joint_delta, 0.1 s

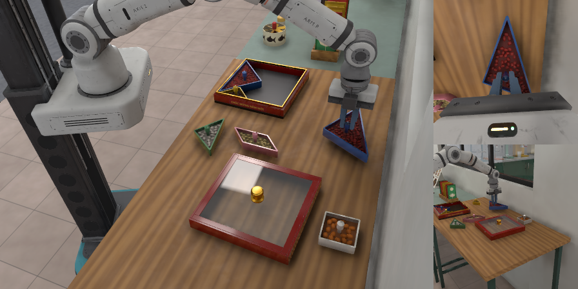R joints 15 63 60 0 57 101, 743 -182 64, 0 0 -100, 90 -44 0, 14. Torso joints 537. Camera 442 -987 741, -5 75 -66, 100 -1 -9

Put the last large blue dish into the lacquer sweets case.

R476436577500487454486
